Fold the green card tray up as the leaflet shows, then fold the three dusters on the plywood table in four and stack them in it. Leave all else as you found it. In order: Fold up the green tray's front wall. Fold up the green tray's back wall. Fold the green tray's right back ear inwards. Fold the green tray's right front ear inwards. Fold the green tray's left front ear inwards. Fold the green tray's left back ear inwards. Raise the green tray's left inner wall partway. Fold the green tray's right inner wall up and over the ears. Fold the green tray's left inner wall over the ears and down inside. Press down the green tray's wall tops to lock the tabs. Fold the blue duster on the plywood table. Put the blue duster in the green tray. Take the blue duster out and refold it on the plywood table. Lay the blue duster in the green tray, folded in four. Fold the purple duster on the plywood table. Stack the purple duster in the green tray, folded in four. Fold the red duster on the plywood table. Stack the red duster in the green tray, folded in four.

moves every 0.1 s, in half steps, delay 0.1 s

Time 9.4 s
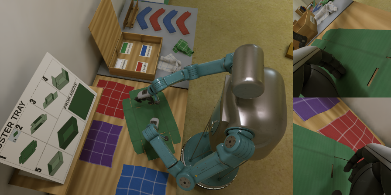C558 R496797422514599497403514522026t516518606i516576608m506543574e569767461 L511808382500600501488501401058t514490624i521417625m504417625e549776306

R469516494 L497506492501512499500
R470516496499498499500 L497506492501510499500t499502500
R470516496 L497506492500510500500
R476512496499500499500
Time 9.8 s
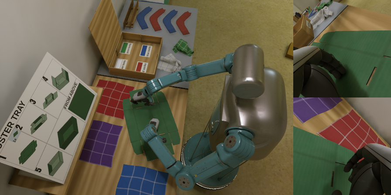C558 R489800421516599496404517521026t516518606i516576608m506543574e565764457 L511808381501600501481501402058t515490624i521417625m504417625e548775306

hold
R497502500500500500500
hold
Lt499502500
Rt500497501i500503500
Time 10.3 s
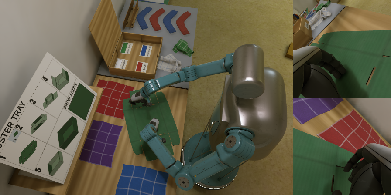C558 R487801420517598496404517521026t516518606i516576608m506543574e564763455 L510808381500600501479501402058t515490624i521417625m504417625e547775306

R507500510500492503500t499492508i499508508 Li500501500
R514500520500484506500t499488514i499513517
R516502524500480508500t499488516i499512516
R516504521500480508500t500493510 Lt499501500
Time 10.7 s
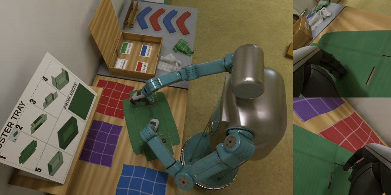C558 R489801423514599497402514514042t516509617i515588621m506543574e566764458 L510808381500600501479501402057t515490624i521417625m504417625e547775306

R516504521501480507500t501496504
R514504520500480506500t502499501
R513504518499480507500
R511506517499480507500t499499500
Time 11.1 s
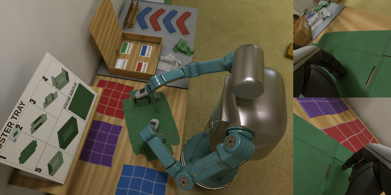C558 R492802427509600500400509499049t517503624i515591626m506543574e571767466 L510808381500600501479501402057t515490624i521417625m504417625e547775306

R511506514501480507500
R510506513501480507500
R509506511500484506500t499500500 Lt499501500
R506506511499488504500 Lt499501501
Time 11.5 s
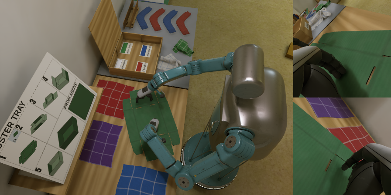C558 R494803431503600501401503485050t516503624i515591626m506543574e576769472 L510808381500600501479501402057t515490624i521417625m504417625e547775306

R507508510499490501500
R506510508499492501500
R503512508499492501500 L500506497t498501500
R503512506500492503500
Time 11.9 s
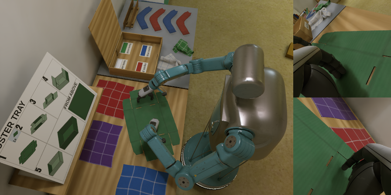C558 R496805432501600500402501478050t515503624i515591626m506543574e579770476 L510808381500600501479501402056t515489625i521418625m504417625e547775306

hold
hold
R499500501
hold
hold
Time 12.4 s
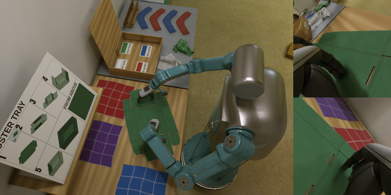C558 R496806433500600500403500475050t515503624i515591626m506543574e580770477 L510808381500600501479501402056t515489625i521418625m504417625e547775306

R500508500 Lt499502499
R500514500500498500500
R500516500
R500512500 Li500499500
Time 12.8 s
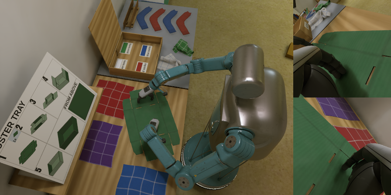C558 R496807433500600500403500474050t515503624i515591626m506543574e580771477 L510808381500600501479501402057t515489624i521418625m504417625e547775306

hold
L499504499
R504504501499504499500
R511504503499508499500
